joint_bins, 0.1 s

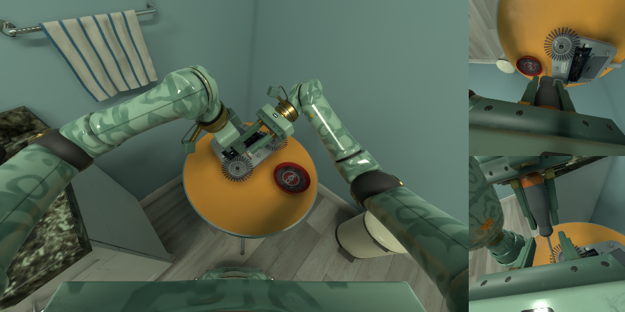R joints 56 18 -34 81 143 -123 -26, 473 -43 985, -40 76 -51, 88 47 0, 45. L joints 78 24 -67 114 100 -103 -127, 455 -7 999, 21 -40 -89, 88 47 0, 32. Torso joints 306. Base. Head 0 52. Camera 154 0 1334, 61 0 -79, 0 -100 0

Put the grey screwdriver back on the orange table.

125 125 131 130 125 126 131 105 128 128 128 128 128 128 128 0 127 128 128 128 128 128
